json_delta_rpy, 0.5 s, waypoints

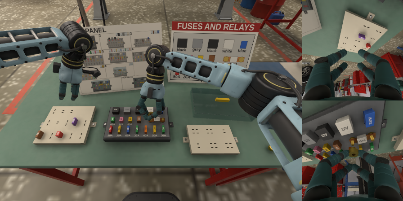R 408 7 99, -48 14 -87, -29 -96 1, 17, tips 19 -14 130, 19 19 132, -19 4 127, -19 -6 127. L 468 314 160, -17 47 -87, -94 -35 0, 25, tips 19 20 131, 19 -21 131, -19 -21 131, -19 20 131. Base. Head 0 52. Camera 130 1 543, 62 0 -78, 0 -100 0

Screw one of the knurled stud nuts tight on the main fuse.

{"right": {"position": {"x": 2.9, "y": -14.0, "z": -2.0}, "rotation": {"roll": -0.4, "pitch": 0.2, "yaw": 67.5}, "grip": 0.01, "thumb": {"thumb_x": -0.2, "thumb_y": 21.6, "thumb_z": -10.1}, "index": {"index_x": 0.0, "index_y": -37.0, "index_z": -21.0}, "middle": {"middle_x": 0.0, "middle_y": -20.6, "middle_z": -13.5}, "ring": {"ring_x": 0.0, "ring_y": 21.5, "ring_z": -13.5}}, "left": {"position": {"x": 0.0, "y": 0.4, "z": -0.2}, "rotation": {"roll": 0.0, "pitch": 0.1, "yaw": 0.0}, "thumb": {"thumb_x": 0.0, "thumb_y": 0.1, "thumb_z": 0.0}, "index": {"index_x": 0.0, "index_y": 0.5, "index_z": 0.0}, "middle": {"middle_x": 0.0, "middle_y": -0.1, "middle_z": 0.1}, "ring": {"ring_x": 0.0, "ring_y": 0.3, "ring_z": 0.1}}, "base": {"forward": -0.1, "left": -0.2, "turn_left": 0.0}}
